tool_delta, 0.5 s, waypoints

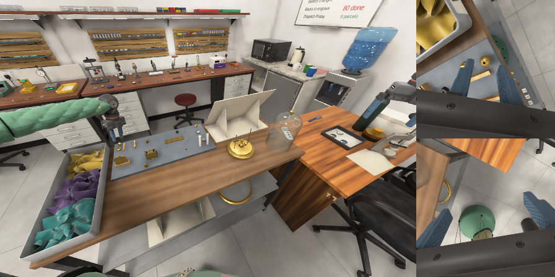R 659 282 429, 0 100 1, 89 0 -47, 110. L -535 539 619, -8 97 -22, 34 24 91, 36. Base. Head 4 41. Camera 604, 0 66 75, 100 0 0

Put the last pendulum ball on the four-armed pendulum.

R500500500 L500500515500500500491 B500500500
